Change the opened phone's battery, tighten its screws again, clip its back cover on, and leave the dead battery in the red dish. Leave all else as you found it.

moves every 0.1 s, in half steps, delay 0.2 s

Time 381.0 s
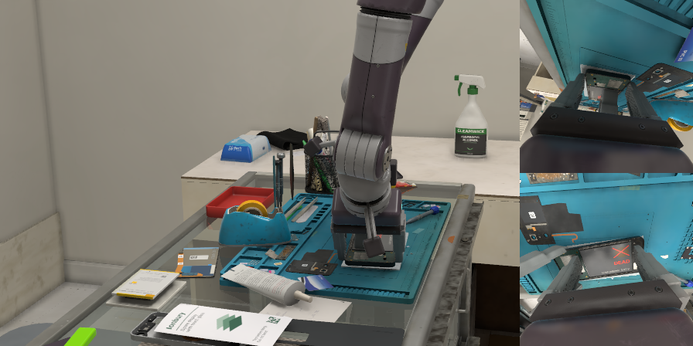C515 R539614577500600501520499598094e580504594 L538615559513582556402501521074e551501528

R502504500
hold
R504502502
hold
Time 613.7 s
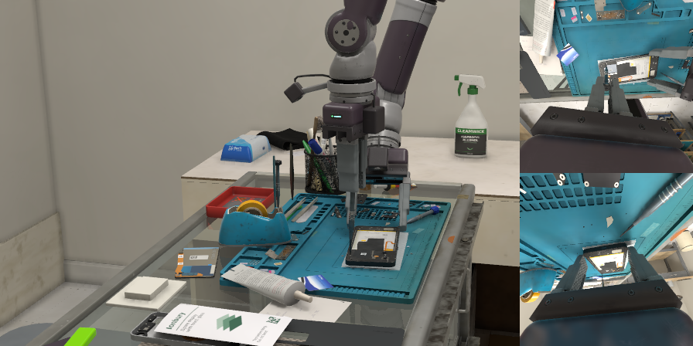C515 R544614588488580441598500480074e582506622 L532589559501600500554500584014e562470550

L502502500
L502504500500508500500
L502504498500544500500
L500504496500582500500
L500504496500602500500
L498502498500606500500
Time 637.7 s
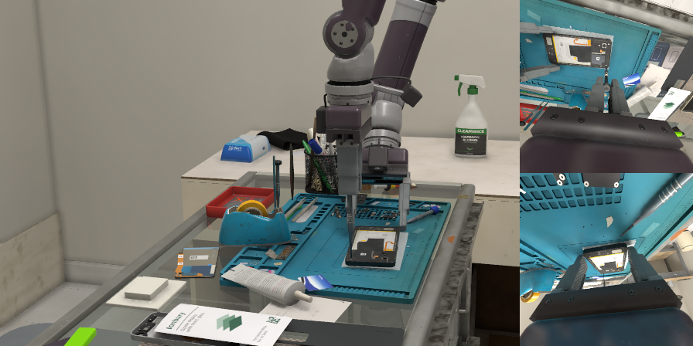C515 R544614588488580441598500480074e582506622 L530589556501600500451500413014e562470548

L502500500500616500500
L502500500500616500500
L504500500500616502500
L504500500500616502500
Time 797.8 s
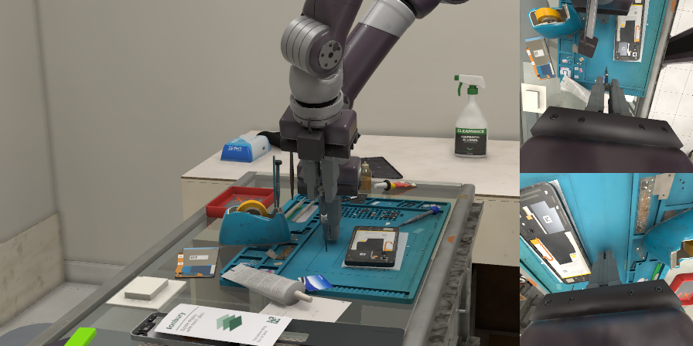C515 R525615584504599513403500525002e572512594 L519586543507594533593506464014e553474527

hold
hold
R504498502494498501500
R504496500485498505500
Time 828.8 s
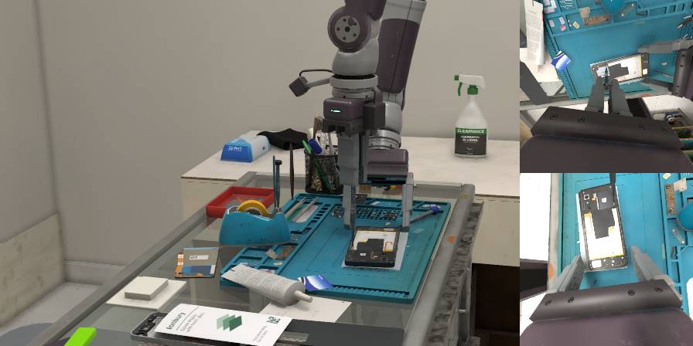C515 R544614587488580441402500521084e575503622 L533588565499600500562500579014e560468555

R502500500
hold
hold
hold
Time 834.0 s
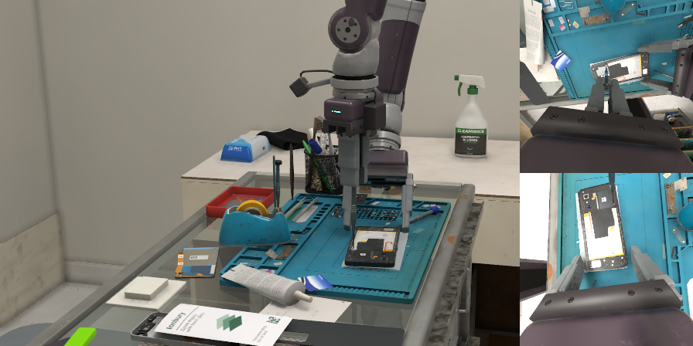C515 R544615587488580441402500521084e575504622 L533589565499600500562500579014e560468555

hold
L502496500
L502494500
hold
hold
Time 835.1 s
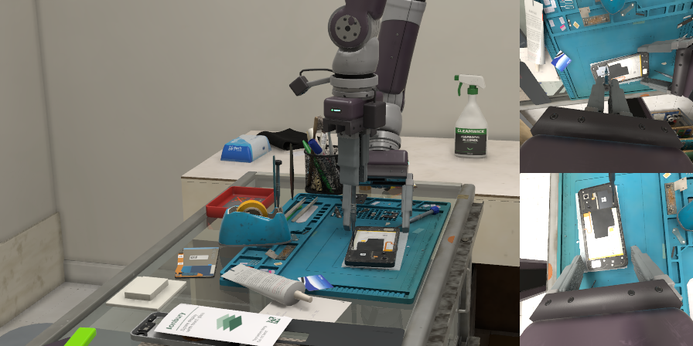C515 R544615587488580441402500521084e575504622 L533588565499600500562500579014e561468555

hold
L502500500
hold
L504500500
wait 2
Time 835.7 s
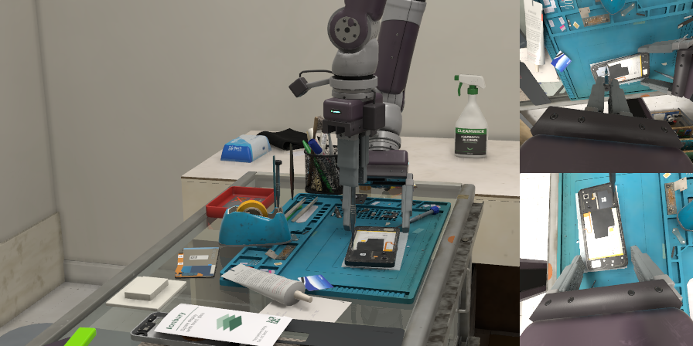C515 R544615587488580441402500521084e575504622 L532589565499600500562500579014e560468555

L502498500
hold
hold
L502500500
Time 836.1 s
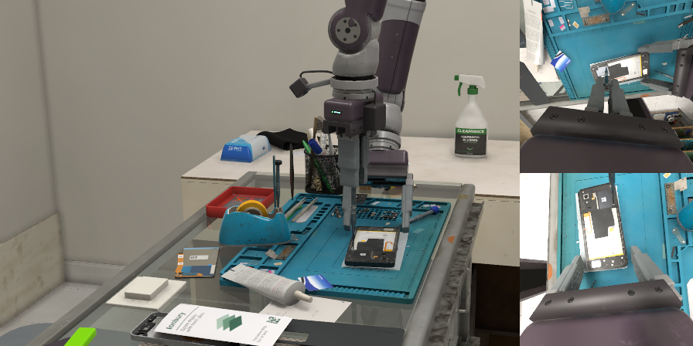C515 R544615587488580441402500521084e575504622 L533589565499600500562500579014e560468555

hold
hold
hold
hold
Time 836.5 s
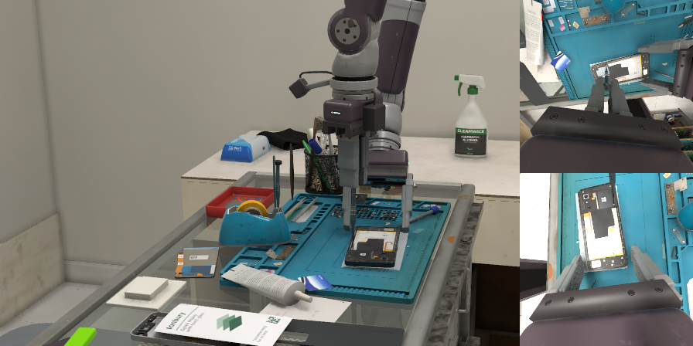C515 R544615587488580441402500521084e575504622 L532589565499600500562500579014e560468555

L502500500
hold
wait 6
L504500500
hold
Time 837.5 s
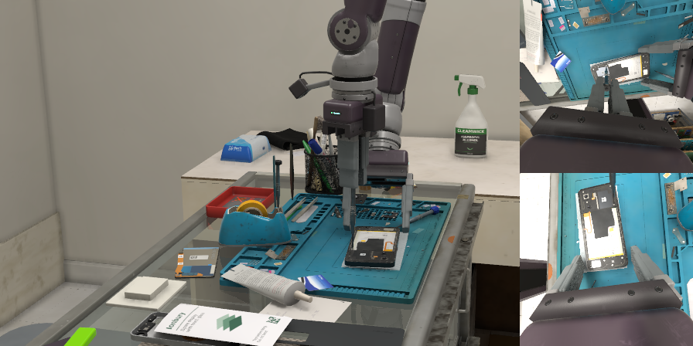C515 R544615587488580441402500521084e575504622 L532589565499600500562500579014e560468555

hold
R502498500500500500484
hold
hold
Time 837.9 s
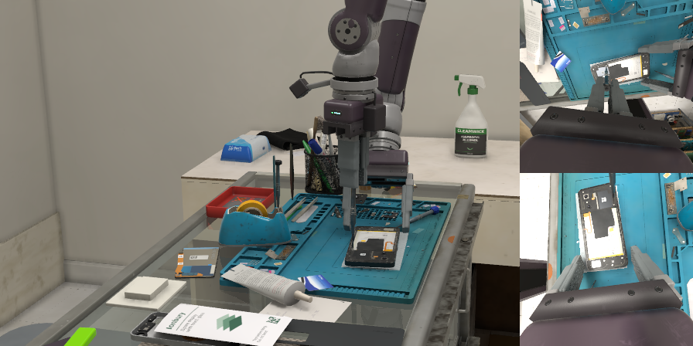C515 R544615587488580441402500521074e575504622 L533589565499600500562501579014e560468555

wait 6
L502502498500506500500
L502502498500544500500
L502500498500584500500
L502500500498604500500
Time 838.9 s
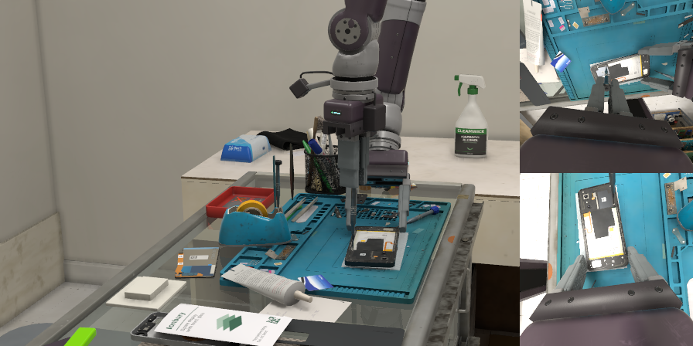C515 R544615587488580441402500521074e575504622 L533589565499600500565500576014e560468555

L502502500498608500500
L502502500498612500500
L502500500500610500500
L502500500500610500500
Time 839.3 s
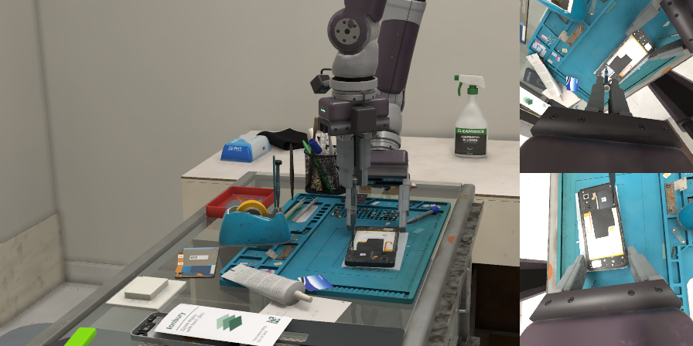C515 R544615587488580441402500521074e575504622 L533589565500600500599501512014e560469555

L502502500500610500500
L502500500500612500500
L502500500500610500500
L502500500498610500500
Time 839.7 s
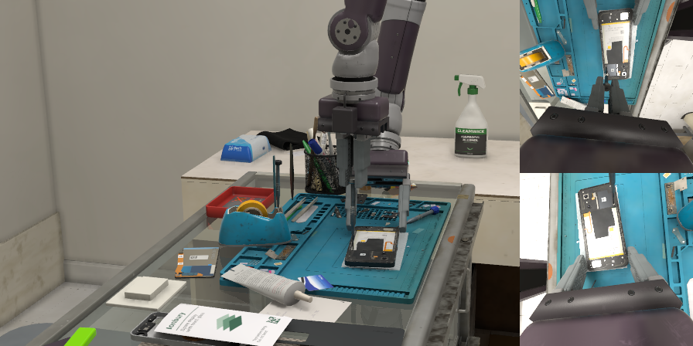C515 R544615587488580441402500521074e575504622 L533589565499600500578500437014e560469554

L502500500498610500500
L502500500500612500500
L502500500500612500500
L502500500498610500500
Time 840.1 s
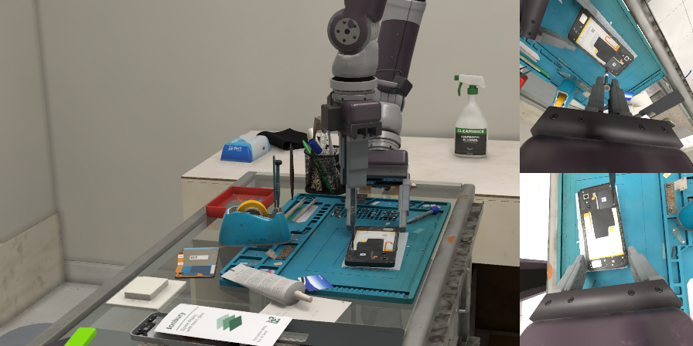C515 R544615588488580441402500521074e575504622 L532589565500600500510500401014e560469554

L502502500498610502500
L502502500500610500500
L502500500500610500500
L502500500498608500500
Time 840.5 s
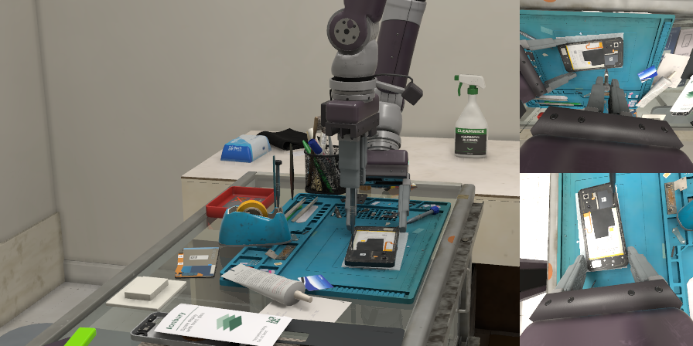C515 R544615588488580441402500521074e575504622 L532589565499600500436500423014e560469554

L504502500498610502500
L504502500500610500500
L504500500500612500500
L502500500500612500500
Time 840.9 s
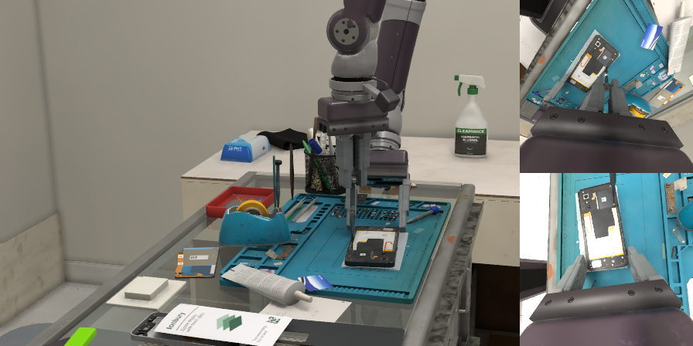C515 R544615588488580441402500521074e575504622 L532589565499600500400499491014e560469555

L502500500498610500500
L502500500498610500500
L504500500500610502500
L504500498500610502500
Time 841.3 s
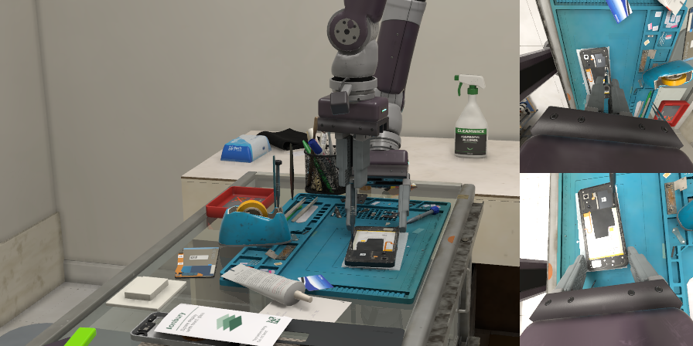C515 R544615587488580441402500521074e575504622 L532589565500600500424500565014e560469555

L502500498500602500500
L502502500500566500500
L502500500500526500500
hold
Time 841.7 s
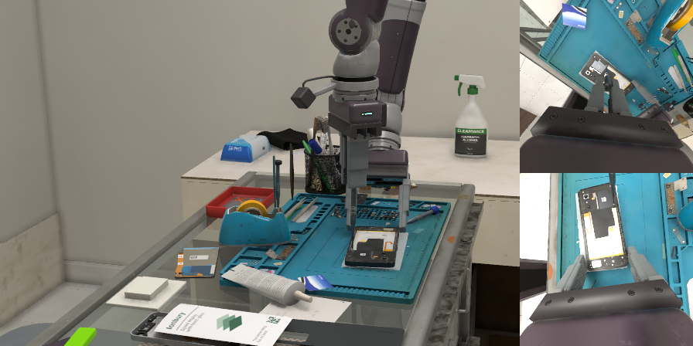C515 R544615587488580441402500521074e575504622 L533589565499600500488500599014e561469554

hold
L502496500
L502492500500492500500
L502492500500456500500
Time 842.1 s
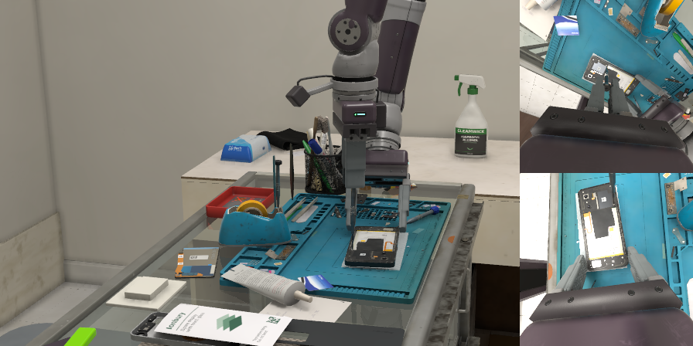C515 R544615587488580441402500521074e575504622 L533589565499600500493500600014e561469554

L502494500500416500500
L502498500500394500500
L502498502500392500500
L502498502502392500500
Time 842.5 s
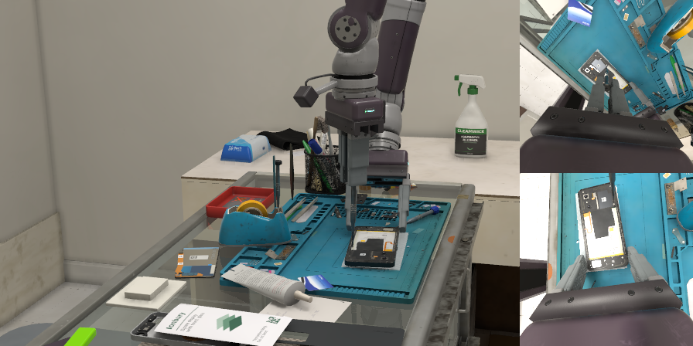C515 R544615587488580441402500521074e575504622 L533588565500600500445500584014e561468554

L502498500502392500500
L502498498500390500500
L502498500500392500500
L502498500500392500500
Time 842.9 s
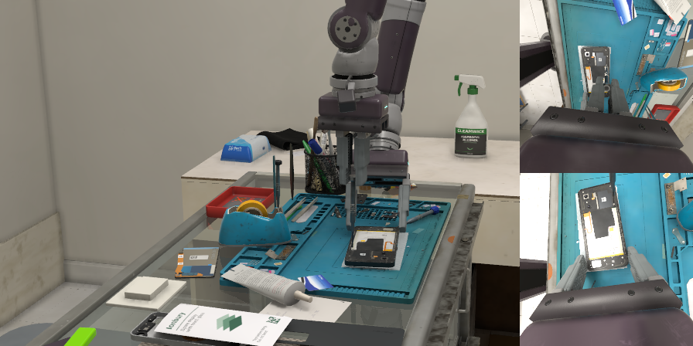C515 R544615587488580441402500521074e575504622 L532588565500600500402500521014e561468554

L502498500502390500500
L502498500502390500500
L502498500502392500500
L502498500502392500500
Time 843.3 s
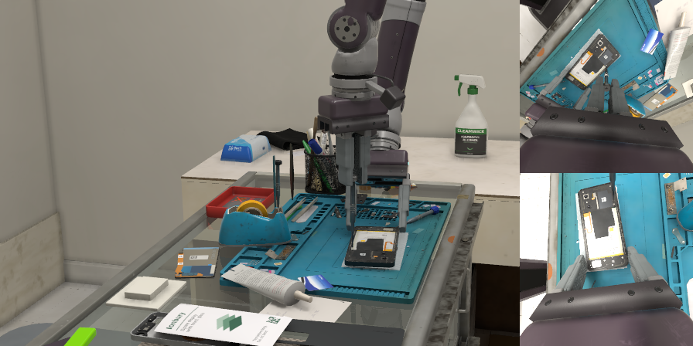C515 R544615587488580441402500521074e575504622 L532588565499600500417500445014e561468554

L502498500500390500500
L504498500500390498500
L504498500502390500500
L502498500502392500500
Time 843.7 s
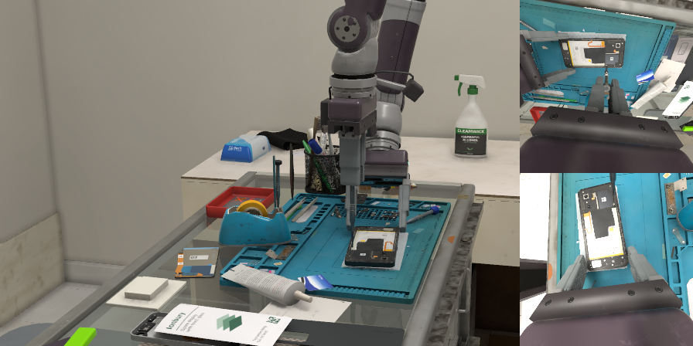C515 R544615587488580441402500521074e575504622 L532588565500600500481500402014e561468554

L502498498502392500500
L504498498502392500500
L504498500500390500500
L504498500500390500500
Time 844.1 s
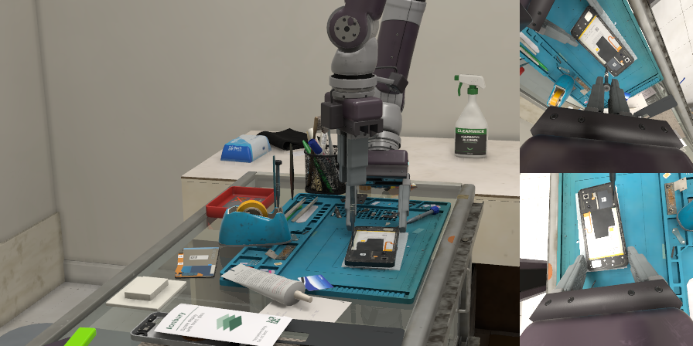C515 R544615587488580441402500521074e575504622 L532588565499600500556501417014e562468554

L502498500502390500500
L502498500502392500500
L502498500500392500500
L502498500500390500500
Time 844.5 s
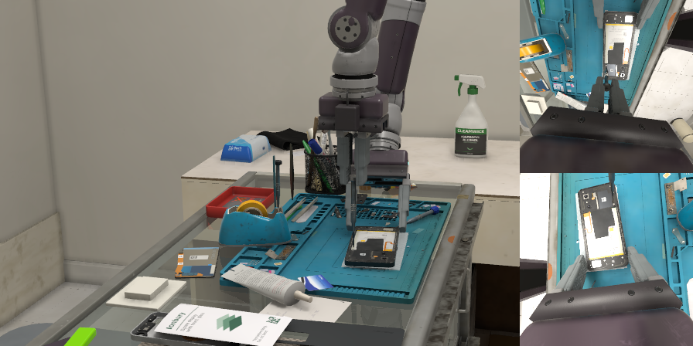C515 R544615587488580441402500521074e575504622 L532588565500600500598500482014e562468554

L502498502502390500500
L502498502502392502500
L504498500500398500500
L504500500500434500500
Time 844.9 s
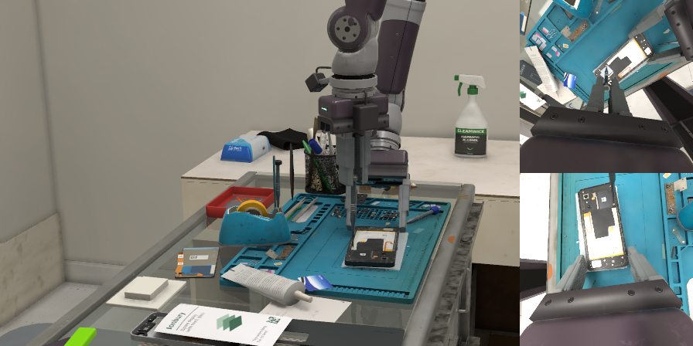C515 R544615587488580441402500521074e575504622 L532588565499600501582500558014e562468554

L502500500
hold
L502498500500500500500
hold
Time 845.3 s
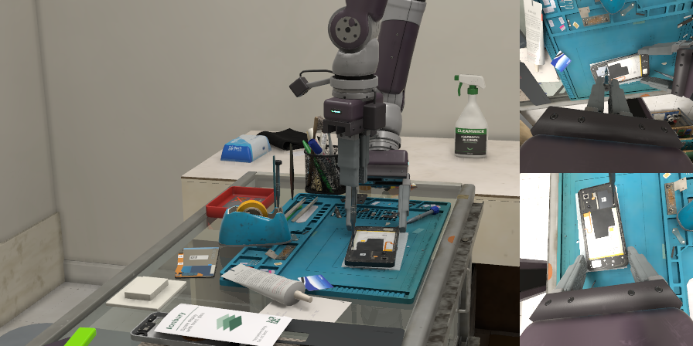C515 R544615587488580441402500521074e575504622 L533589565500600500562500579014e562469554

hold
hold
L502500498
L502502498
hold
L502502500
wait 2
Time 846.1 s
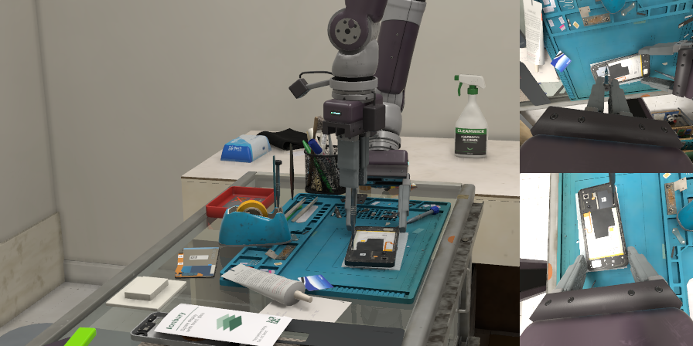C515 R544615587488580441402500521074e575504622 L532589565500600500562500579014e561469554

hold
L502502500500506500500
L502502500500546500500
L502502500500588500500
L502502500500612502500
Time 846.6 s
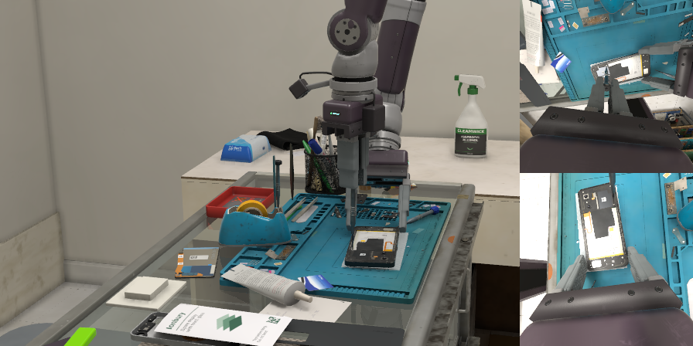C515 R544615587488580441402500521074e575504622 L532589565500600500571500571014e561469554

L502502500500616502500
L502502500498616500500
L502502500498616500500
L502502500498616500500
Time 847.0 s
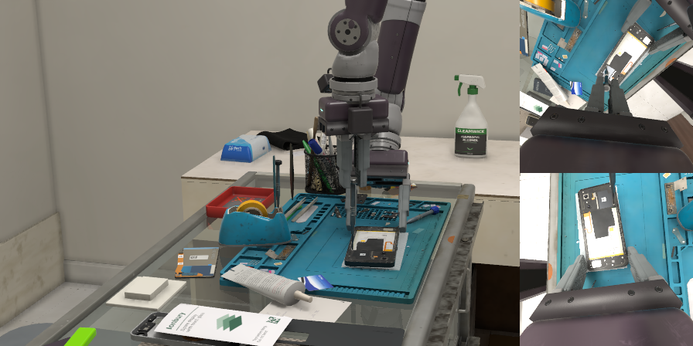C515 R544615587488580441402500521074e575504622 L532589565499600500600501497014e561469554

L502502500500616500500
L502502500500616500500
L504502500500616502500
L504502500498618502500
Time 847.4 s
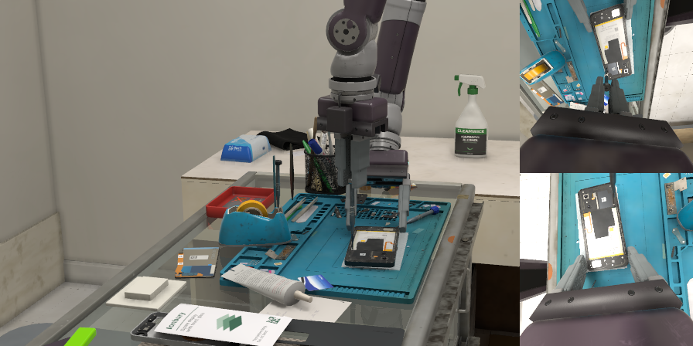C515 R544615587488580441402500521074e575504622 L532589565500600500565500424014e561469554

L502502500498616500500
L502502500498616500500
L502502500498616500500
L504502500498618502500
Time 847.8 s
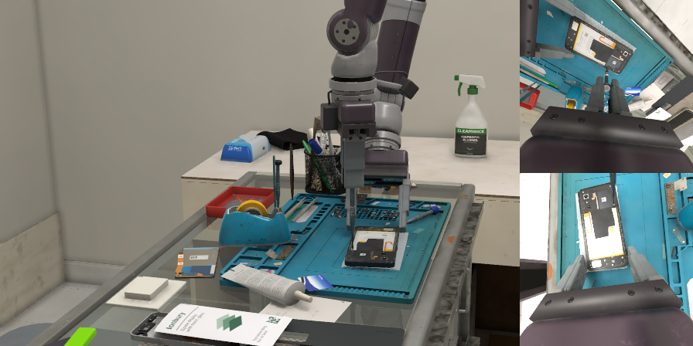C515 R544615587488580441402500521074e575504622 L532589565500600500487500401014e561469554

L504502500500618502500
L504500498498616500500
L502500498498616500500
L502502500498616500500
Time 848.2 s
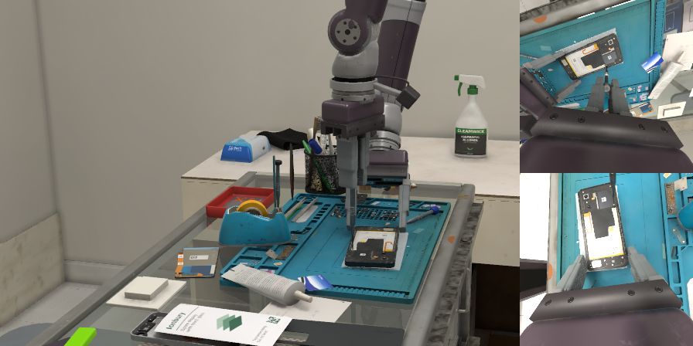C515 R544615587488580441402500521074e575504622 L532589565500600500418500443014e561469554

L502502500498616502500
L502502500500616502500
L502502500500616500500
L502502498498618500500
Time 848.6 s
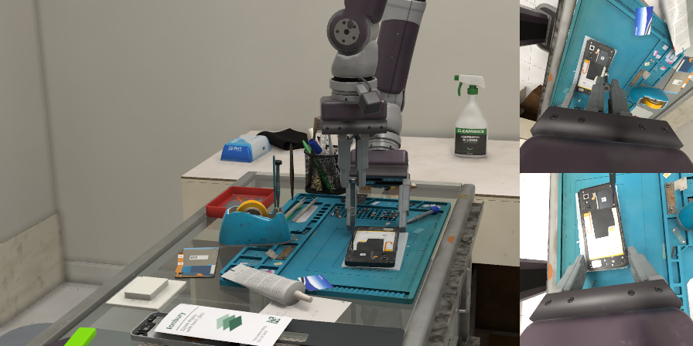C515 R544615587488580441402500521074e575504622 L532589565500600500403500522014e561469554

L504500498500616502500
L504502500500616502500
L502500500498608500500
L502496500498570500500
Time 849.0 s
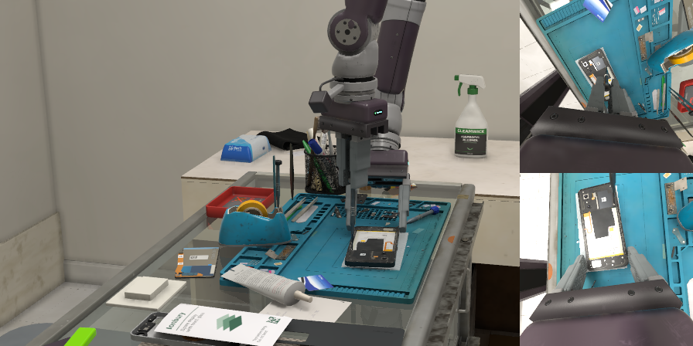C515 R544615587488580441402500521074e575504622 L533589565499600500451499587014e562469554

L502492500500520500500
L502492500502460500500
L504494500502412500500
L504498500500388500500
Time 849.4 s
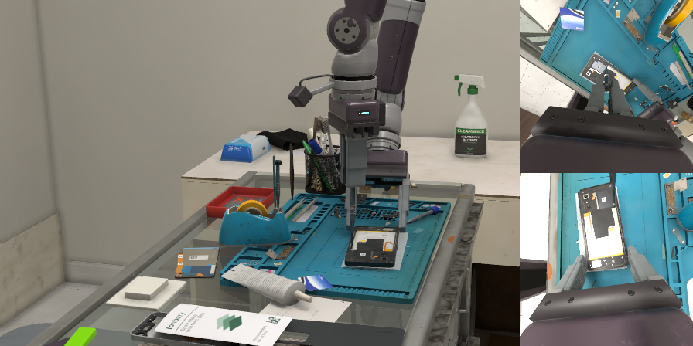C515 R544615587488580441402500521074e575504622 L532588565500600500468500595014e562469554

L502498500500384500500
L502498500500386500500
L502498500500386500500
L502498500502386500500
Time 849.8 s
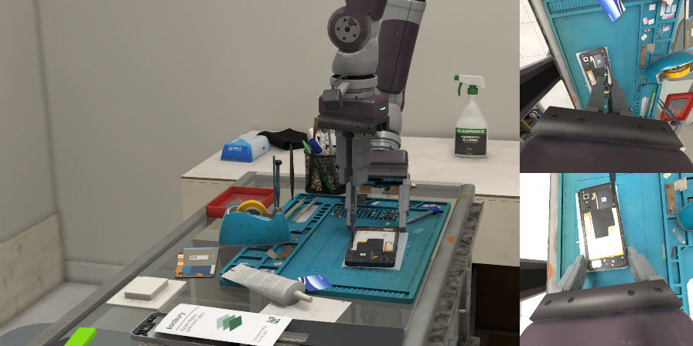C515 R544615587488580441402500521074e575504622 L532588565499600500409499542014e562469554

L502498500502386500500
L502498500502386500500
L502498500500384498500
L502498500502386498500
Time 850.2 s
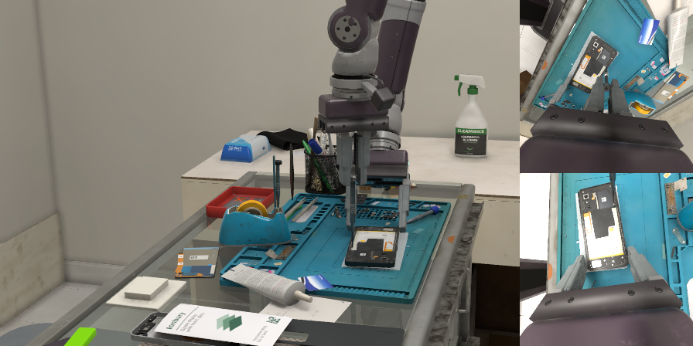C515 R544615587488580441402500521074e575504622 L532588565499600500408499461014e562469554

L502498500502384500500
L502498500500384500500
L504498500500386500500
L502498500502386500500
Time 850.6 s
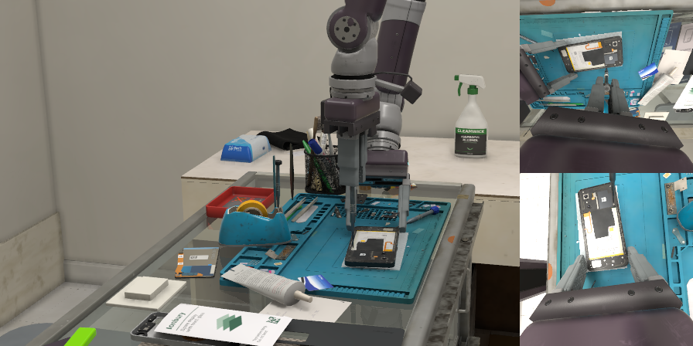C515 R544615587488580441402500521074e575504622 L532588565500600500467500406014e562469554

L502498500502384500500
L502498500502384500500
L504498500500386500500
L504498500500386500500
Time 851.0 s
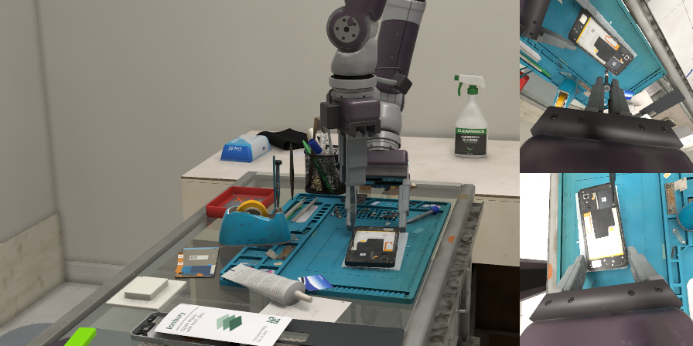C515 R544615587488580441402500521074e575504622 L532588565500600500548500412014e562469553

L502498500502386500500
L502498500502384500500
L502498500500384500500
L502498500500386500500
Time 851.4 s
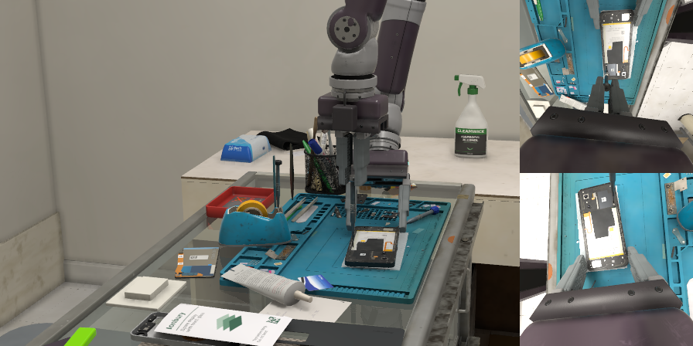C515 R544615587488580441402500521074e575504622 L532588565500600501597500477014e562469553

L504498500500384502500
L504498500502386502500
L504498500502392500500
L502500500500432500500
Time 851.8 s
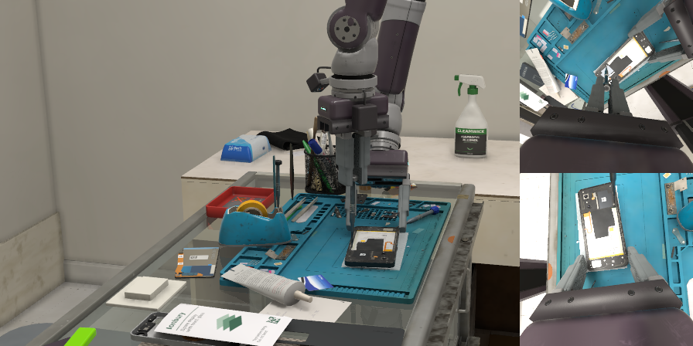C515 R544615587488580441402500521074e575504622 L532588565499600500583501556014e563469553

L502500500500472500500
hold
hold
hold
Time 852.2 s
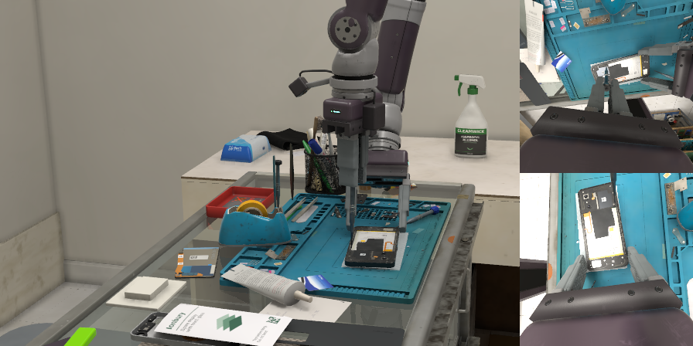C515 R544615587488580441402500521074e575504622 L532589565499600500561500579014e563469553

L504502500
L506504499
L506506499
hold
L502502500
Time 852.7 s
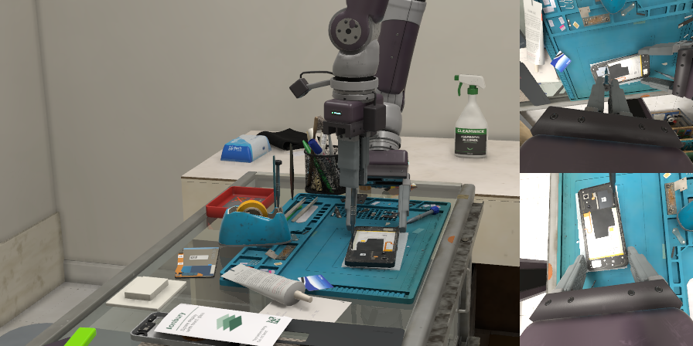C515 R544615587488580441402500521074e575504622 L533589565499600500562500579014e562469554

hold
hold
hold
L502502500500508500500
L502502500498546500500
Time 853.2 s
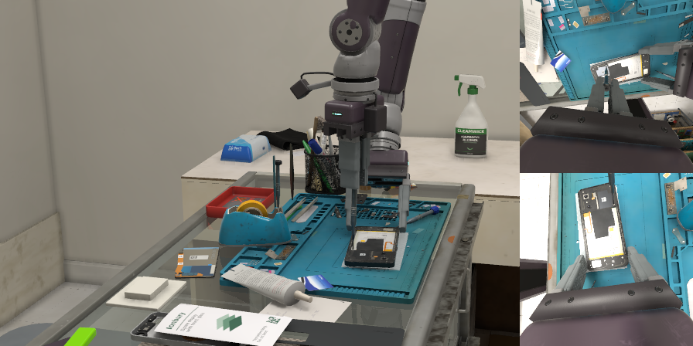C515 R544615587488580441402500521074e575504622 L533589565499600500562500579014e562470554

L502502500498588500500
L502502500498610500500
L502502498500614500500
L502502498500616500500
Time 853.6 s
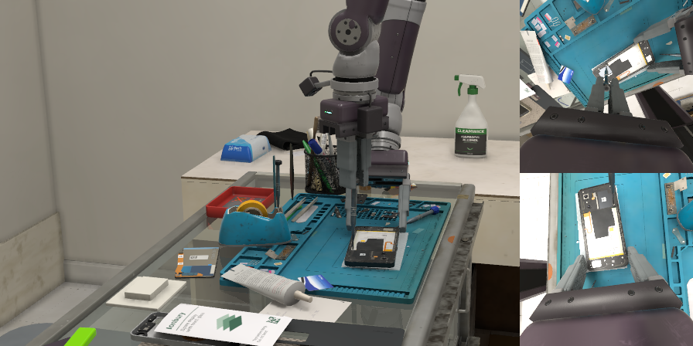C515 R544615587488580441402500521074e575504622 L533589565499600500593501538014e562470554

L502502500498618500500
L502502500498618500500
L502502500498616500500
L502502500500616500500
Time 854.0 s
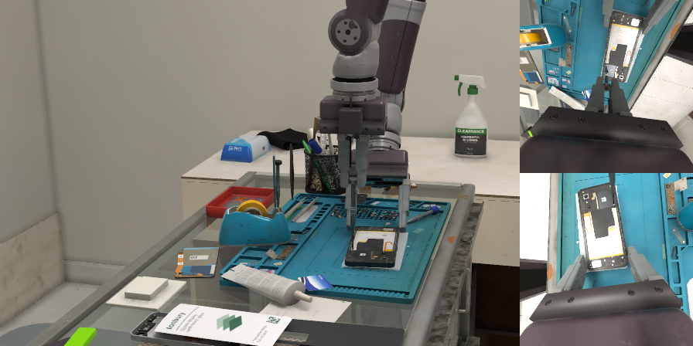C515 R544615587488580441402500521074e575504622 L532589565499600500590501457014e562470554

L502502502498616500500
L502502502498616500500
L502502502498618500500
L502502500500618500500
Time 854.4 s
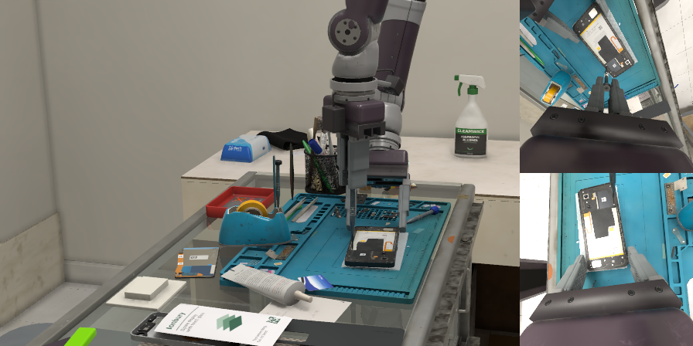C515 R544615587488580441402500521074e575504622 L532589565499600500529500404014e562470554

L504502500498616500500
L504502500498614500500
L504502500498616500500
L504502500498618500500
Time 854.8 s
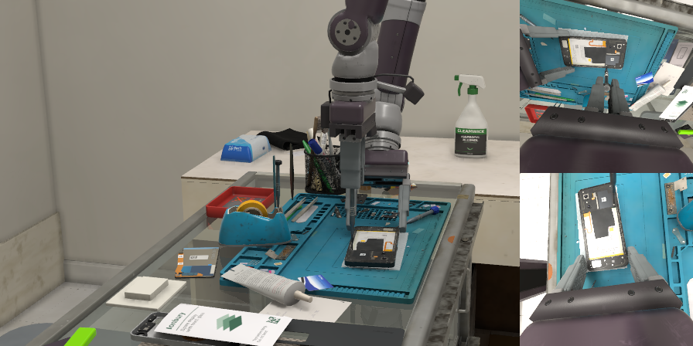C515 R544615587488580441402500521074e575504622 L532589565499600500440500420014e562470554

L504502500498618500500
L504502500498616500500
L504502500498616500500
L504502500498618500500
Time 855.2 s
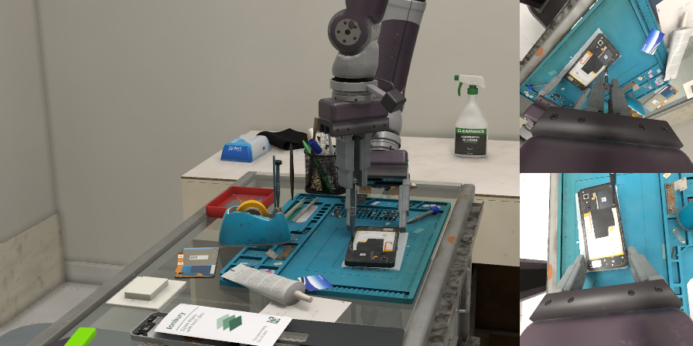C515 R544615587488580441402500521074e575504622 L532589565499600500402499481014e562470554

L504502500498616500500
L504502498498616500500
L504502498498618500500
L504502498500618500500
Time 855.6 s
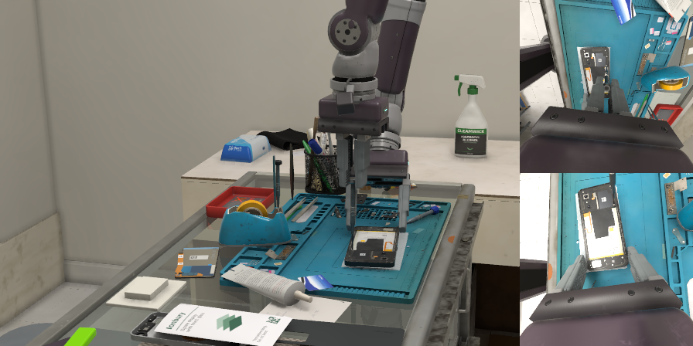C515 R544615587488580441402500521074e575504622 L533589565499600500420499560014e562470554

L504502498498610500500
L504498500498570500500
L502494500500520500500
L502494500502460500500
